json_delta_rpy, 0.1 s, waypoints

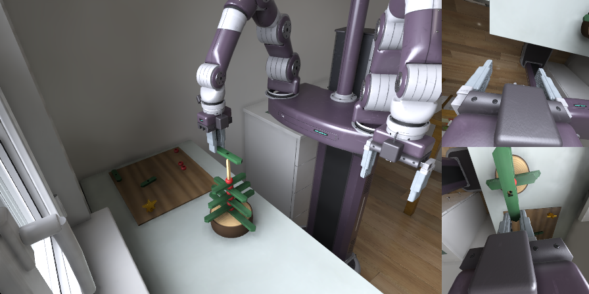R 439 -95 1072, 1 1 -100, 100 8 1, 21. L 282 347 1120, 0 0 -100, 0 -100 0, 94. Base. Camera 842 544 1529, -47 -71 -52, -81 58 -6

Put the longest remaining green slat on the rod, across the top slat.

{"right": {"position": {"x": -0.6, "y": -0.3, "z": -4.7}, "rotation": {"roll": -0.3, "pitch": 0.2, "yaw": 0.4}, "grip": 0.13}, "left": {"position": {"x": 0.2, "y": -0.9, "z": 0.2}, "rotation": {"roll": 0.0, "pitch": 0.3, "yaw": -0.6}}, "base": {"forward": 0.1, "left": 0.2, "turn_left": 0.0}}
